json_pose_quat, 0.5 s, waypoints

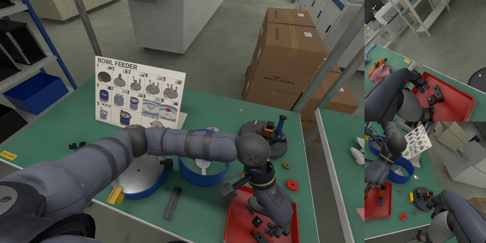R 419 -332 1132, -1 0 -100, 58 82 0, 23, tips 15 21 124, 15 74 126, 6 44 74, -10 40 66, -21 40 59. L 295 -132 931, -3 0 -100, 47 88 -2, 35, tips 15 -22 124, 23 -72 126, 6 -72 125, -10 -41 62, -22 -40 55. Base. Head 20 48. Camera 124 27 1439, 63 23 -74, 34 -94 0
{"right": {"position": [0.419, -0.332, 1.132], "rotation": [0.002, -0.303, -0.953, 0.001], "gripper": 0.023, "thumb": [0.015, 0.021, 0.124], "index": [0.015, 0.074, 0.126], "middle": [0.006, 0.044, 0.074], "ring": [-0.010, 0.040, 0.066], "little": [-0.021, 0.040, 0.059]}, "left": {"position": [0.295, -0.132, 0.931], "rotation": [0.016, -0.243, -0.970, 0.005], "gripper": 0.035, "thumb": [0.015, -0.022, 0.124], "index": [0.023, -0.072, 0.126], "middle": [0.006, -0.072, 0.125], "ring": [-0.010, -0.041, 0.062], "little": [-0.022, -0.040, 0.055]}, "base": [0.000, 0.000, 0.000], "head": [0.351, 0.836]}

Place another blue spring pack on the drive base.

{"right": {"index": [0.015, 0.073, 0.126], "middle": [0.006, 0.043, 0.074], "ring": [-0.010, 0.041, 0.066], "little": [-0.022, 0.040, 0.059]}, "left": {"position": [0.295, -0.133, 0.950], "rotation": [0.016, -0.243, -0.970, 0.004], "gripper": 0.036, "thumb": [0.015, -0.021, 0.124], "index": [0.023, -0.073, 0.126], "middle": [0.006, -0.073, 0.125], "ring": [-0.010, -0.041, 0.066], "little": [-0.021, -0.039, 0.060]}}
